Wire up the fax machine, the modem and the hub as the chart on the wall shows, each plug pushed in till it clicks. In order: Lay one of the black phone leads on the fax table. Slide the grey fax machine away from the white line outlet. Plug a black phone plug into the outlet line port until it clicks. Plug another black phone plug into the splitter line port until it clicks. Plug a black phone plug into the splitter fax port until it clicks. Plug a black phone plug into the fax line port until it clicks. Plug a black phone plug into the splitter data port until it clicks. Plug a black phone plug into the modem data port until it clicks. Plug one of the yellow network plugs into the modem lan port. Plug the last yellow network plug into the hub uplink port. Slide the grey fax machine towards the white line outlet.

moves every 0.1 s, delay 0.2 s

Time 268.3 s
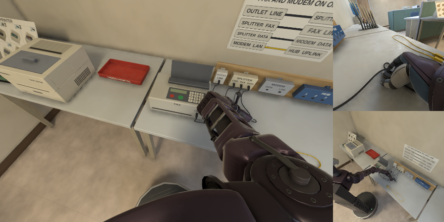C555 R615657354560569540556500417014t513520604i513558605m505537563r491534555l482533550e539586319 E481555

R496501498i499501500
hold
R498501499
Ri498502500
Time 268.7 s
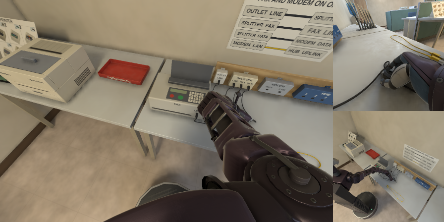C555 R614657354561570538554500416014t513520604i513558605m505537563r491534555l482532550e540586319 E481555

Rl501501500
hold
Ri498502501
R497501499i498502501
R496501499
R495502499i498502500
R494502499
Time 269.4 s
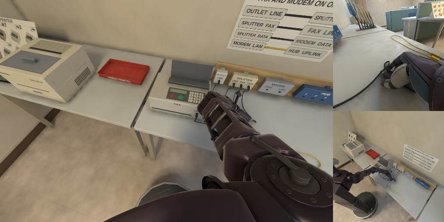C555 R614657354561570538554500416014t513520604i513558606m505537562r491534555l483533550e540585319 E481555

hold
R496502499
hold
hold
